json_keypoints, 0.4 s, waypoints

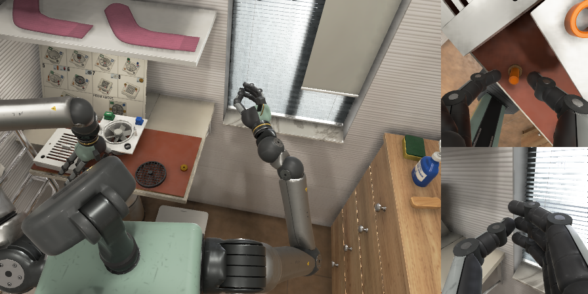R 636 -261 230, 95 30 10, 30 -95 7, 0, tips 0 -8 144, 23 2 146, 0 7 147, -23 2 146. L 457 227 43, 5 13 -99, 63 -78 -7, 31, tips 0 25 145, 23 -103 129, 0 -24 146, -23 -103 129. Base. Camera -184 -181 944, 63 -1 -77, 2 -100 2
{"right": {"points": [522.0, -297.1, 218.1, 632.8, -251.2, 229.2, 638.7, -270.2, 230.7], "thumb": [0.0, -7.8, 144.4], "index": [23.0, 2.2, 145.7], "middle": [0.0, 6.5, 147.5], "ring": [-23.0, 2.2, 145.7]}, "left": {"points": [450.7, 210.6, 161.3, 472.9, 207.1, 40.8, 441.2, 246.4, 44.4], "thumb": [0.0, 24.5, 144.7], "index": [23.0, -102.6, 129.2], "middle": [0.0, -23.8, 146.1], "ring": [-23.0, -102.6, 129.2]}, "base": [0.0, 0.0, 0.000]}

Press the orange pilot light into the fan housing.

{"right": {"points": [521.6, -297.2, 218.2, 632.3, -251.2, 229.5, 638.3, -270.3, 231.0], "thumb": [0.0, -5.2, 143.6], "index": [23.0, 1.9, 145.6], "middle": [0.0, 3.3, 146.2], "ring": [-23.0, 1.9, 145.6]}, "left": {"points": [450.3, 209.9, 160.7, 468.6, 211.6, 40.7, 445.3, 240.4, 43.3], "thumb": [0.0, 19.3, 144.2], "index": [23.0, -102.8, 129.4], "middle": [0.0, -17.2, 145.6], "ring": [-23.0, -102.6, 129.4]}, "base": [0.1, -0.1, 0.000]}
